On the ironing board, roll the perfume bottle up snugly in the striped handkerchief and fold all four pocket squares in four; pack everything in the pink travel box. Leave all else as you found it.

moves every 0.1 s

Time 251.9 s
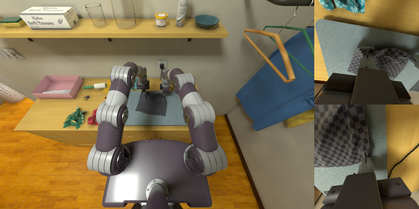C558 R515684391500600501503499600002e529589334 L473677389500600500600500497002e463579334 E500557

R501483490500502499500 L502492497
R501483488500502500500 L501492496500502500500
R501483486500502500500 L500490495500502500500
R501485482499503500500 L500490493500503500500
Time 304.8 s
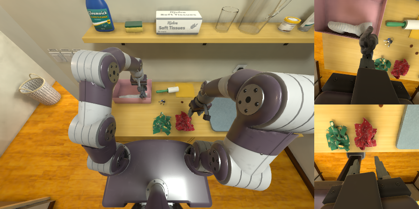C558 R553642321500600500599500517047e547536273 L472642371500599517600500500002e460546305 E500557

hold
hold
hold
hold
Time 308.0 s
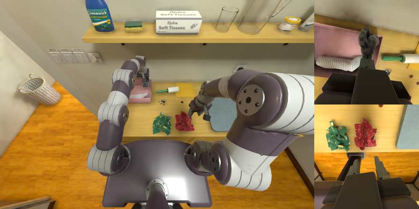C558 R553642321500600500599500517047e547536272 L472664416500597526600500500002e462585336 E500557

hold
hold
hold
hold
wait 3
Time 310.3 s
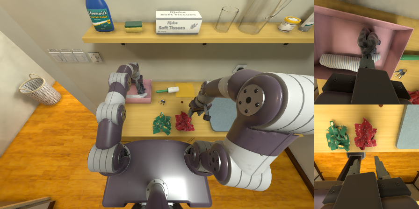C558 R553642321500600500599500517047e547536272 L458678410500599514600500500002e455592339 E500557

L483514504502499501500
L484514503502500501500
L484513504503500500500
L484512504
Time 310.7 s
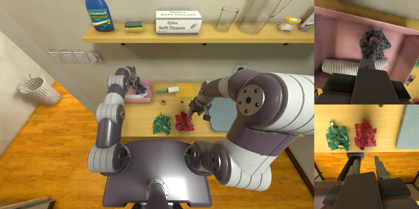C558 R553642321500600500599500517047e547536272 L451684412500599517600500501002e451597340 E500557

L486512503502500500500
L487511503
L489510502502500500500
L490508502
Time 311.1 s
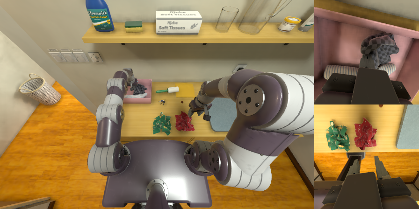C558 R553642321500600500599500517047e547536272 L445690414500598519600500501002e448602341 E500557

L490508501
L491507502
L493507501501500500500
L495505501
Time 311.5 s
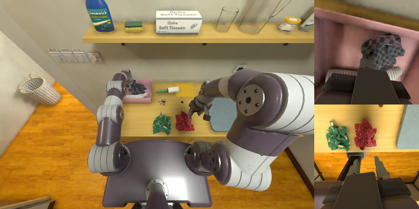C558 R553642321500600500599500517047e547536272 L442693415500598519600500501002e446607341 E500557

L497502500501500501500
L499500499
L500499498501500500500
hold
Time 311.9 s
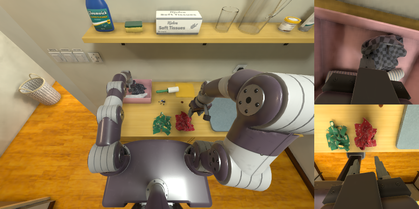C558 R553642321500600500599500517047e547536272 L441694415500598520600500501002e445607341 E500557

hold
L504493499
L508487498
L510483497
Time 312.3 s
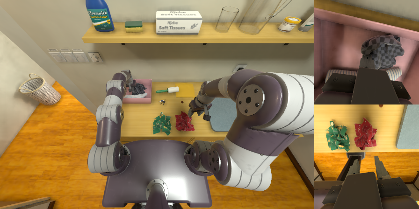C558 R553642321500600500599500517047e547536272 L442692415500598521600500501002e446604341 E500557

L510481497
L510479497
L510477496
L511475496
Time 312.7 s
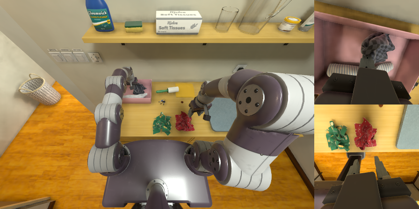C558 R553642321500600500599500517047e547536272 L446684414500598521600500501002e448596340 E500557

L512472496
L512469495501500500500
L512467495
L512467494
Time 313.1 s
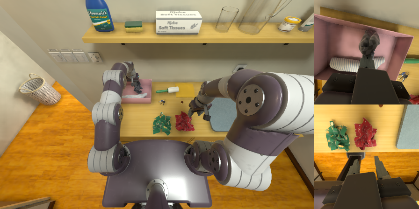C558 R553642321500600500599500517047e547536272 L451671412500597522600500501002e451585337 E500557

L511466494
L509464494501500500500
L507464493502500500500
L506463492502501500500
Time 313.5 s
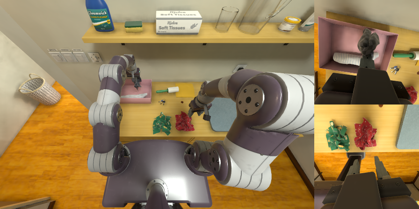C558 R553642321500600500599500517047e547536272 L456657410499597524600500501002e453574332 E500557

L505464492502501500500
L505470491502500500500
L505478489502500500500
L506486485500500499500
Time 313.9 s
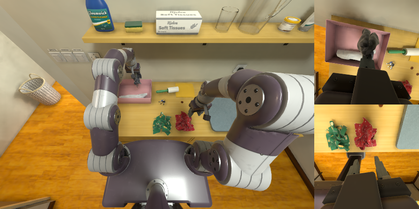C558 R553642321500600500599500517047e547536272 L458644407500596528600501500002e454564326 E500557

L506492481497500499500
Re500501501 L506495477496500500500e503485491
L506496473496500500500e503484488
L506496469496500500500e503484485
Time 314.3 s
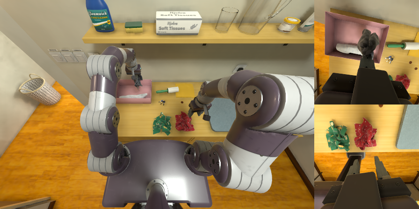C558 R553643321500600500599500517047e547536272 L460642397500597524600500500002e455558321 E500557

L506497465495500500500e502483482
L506497461495500500500e502482480
L506498458495500500500e502482478
L506498456496500500500e502482475
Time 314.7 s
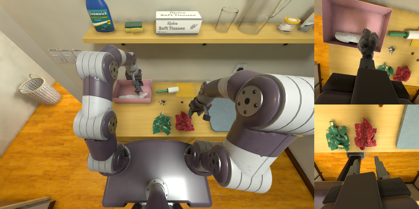C558 R553643321500600500599500517047e547536272 L463641382500598518600500500002e456550312 E500557

L505498456496500500500e501483476
L503499471e501490485
Le500498496
L500500499
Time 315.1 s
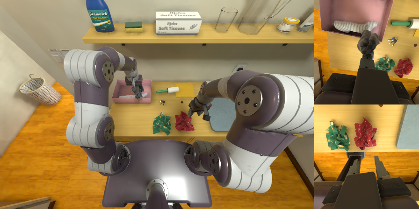C558 R553643322500600500599500517047e547536273 L464641370500599515600500500002e457545305 E500557

hold
L500499499499500500500
L500499498
hold
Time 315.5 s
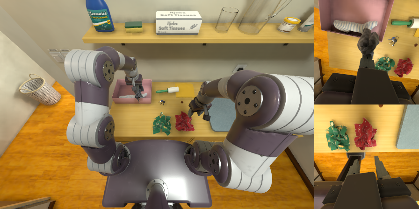C558 R553643321500600500599500517047e547536272 L464641370500599514600500500002e457545305 E500557

hold
hold
hold
hold
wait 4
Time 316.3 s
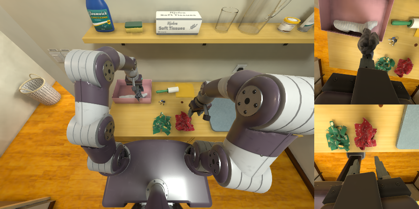C558 R553643322500600500599500517047e547536273 L464641370500599514600500500002e457545305 E500557

B500496500
B500489500
B500481500
B499474500
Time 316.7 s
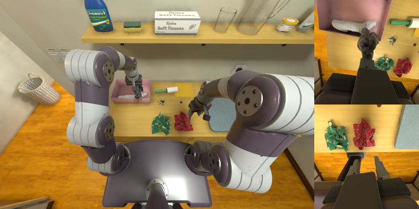C558 R554642321500600500599500517047e549536272 L465641370500599514600500500002e458545305 E500557

B499466500
B499459501
B499454501
B499448500
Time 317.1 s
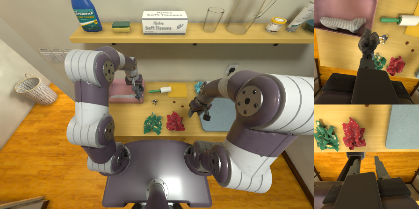C558 R554643321500600500599500517047e548536272 L465641370500599514600500500002e457545305 E500557

B499442500
B498438500
B498433501
B499431501
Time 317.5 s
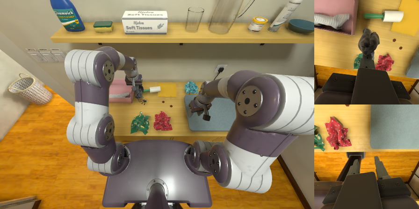C558 R553643321500600500599500517047e548536272 L464641370500599514600500500002e457545305 E500557

B499429501
B498428500
B498427500
B498428500
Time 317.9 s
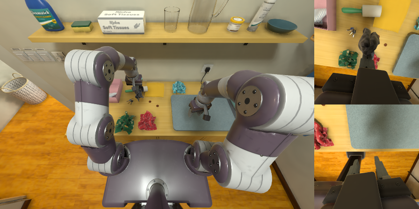C558 R553643321500600500599500517047e547536272 L464641370500599514600500500002e457545305 E500557

B498429501
B499432501
B499435500
B499439500
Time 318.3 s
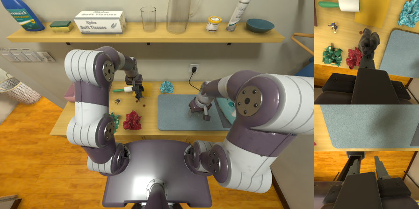C558 R553643322500600500599500517047e547536273 L464641370500599514600500500002e456545305 E500557

B499443501
B499448501
B499455500
B499461500
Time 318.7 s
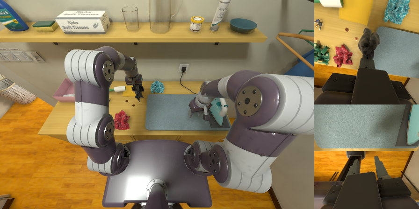C558 R553643321499600500599501517047e546536272 L464641370499599514600501500002e456545305 E500557

B499468500
B499476500
B499483500
B500491500
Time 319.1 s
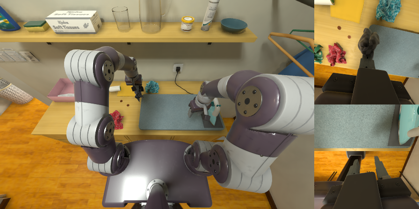C558 R553643321499600500599500517047e546536272 L464641370499599514600501500002e456545305 E500557

hold
hold
hold
hold
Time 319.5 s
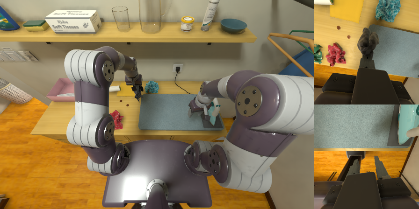C558 R553643321500600500599500517047e548536272 L464641370500599514600500500002e457545305 E500557

hold
hold
hold
hold
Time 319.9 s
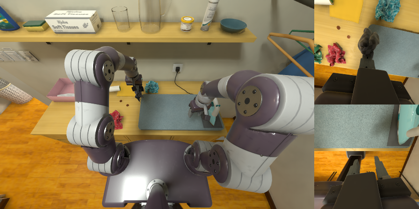C558 R553643322500600500599500517047e547536273 L464641370500599514600500500002e457545305 E500557

hold
hold
hold
hold
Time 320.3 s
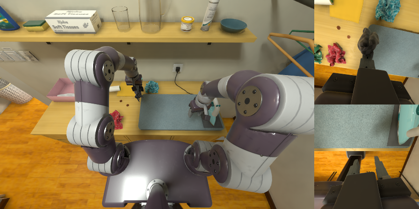C558 R553643321500600500599500517047e547536272 L464641370500599514600500500002e457545305 E500557

hold
hold
hold
hold
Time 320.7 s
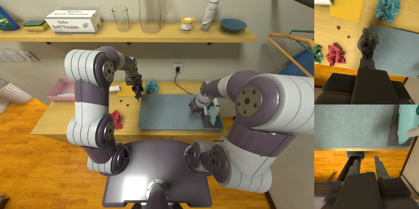C558 R553643321500600500599500517047e547536272 L464641370500599514600500500002e457545305 E500557

hold
hold
hold
Re499505495 L521501488499500500500e509503493
